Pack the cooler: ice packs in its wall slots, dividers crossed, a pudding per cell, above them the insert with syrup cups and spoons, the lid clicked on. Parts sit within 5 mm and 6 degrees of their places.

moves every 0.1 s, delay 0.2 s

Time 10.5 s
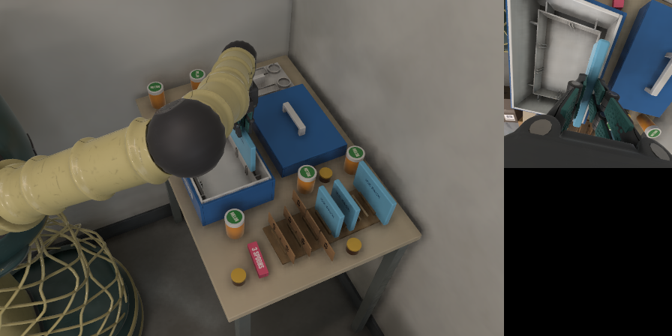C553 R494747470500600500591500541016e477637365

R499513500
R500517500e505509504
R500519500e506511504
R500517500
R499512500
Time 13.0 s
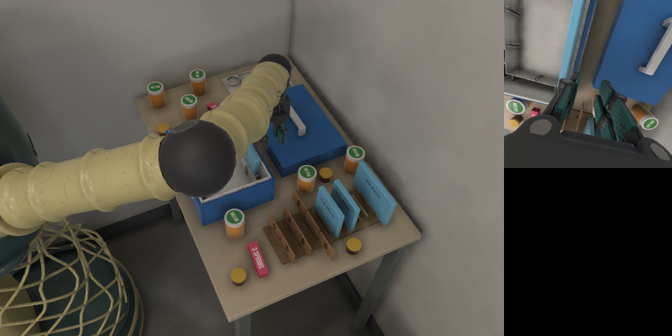C553 R519751462499600500591501541034e481646358

R548500481e505513497
R548500481500499499500e506514499
R547501482e506514501
R547500482e506514503
R547500482e507515506
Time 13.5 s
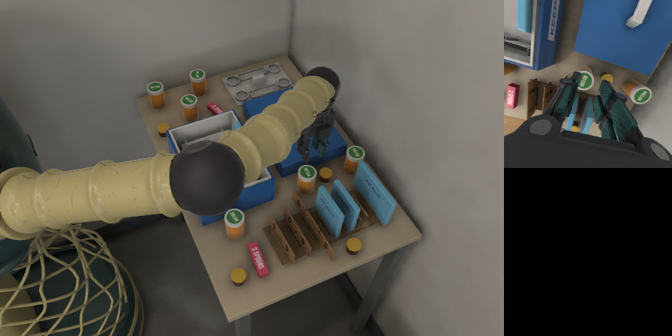C553 R545752451499600500591501542034e484654356

R547500482e507515509
R547500482e507516511
R546500483e507517514
R542500484500499498500e508517515
R531500488e506513513
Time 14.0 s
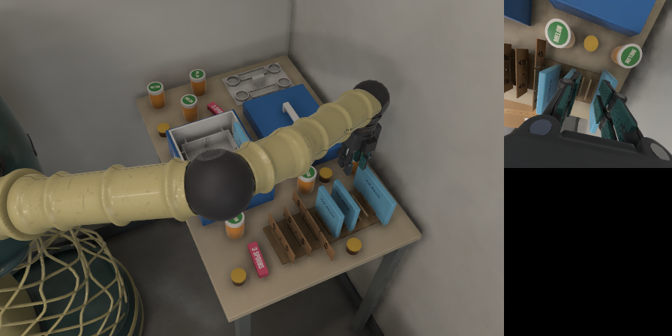C553 R572752440499600500591501542034e488663362

R520499493e504509509
R509498498499500499500
hold
hold
hold
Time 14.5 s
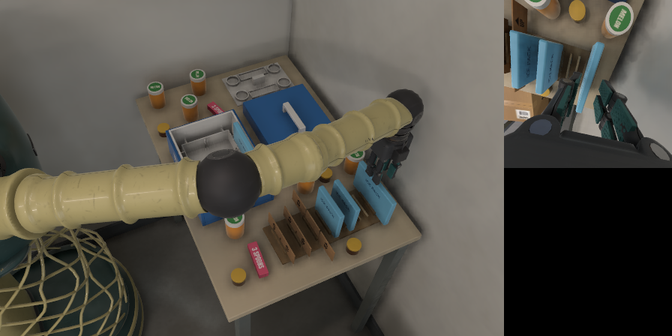C553 R584752435500600500590500543034e490668366

R500505500
R500512500
R500517501
R499518501
R499516501
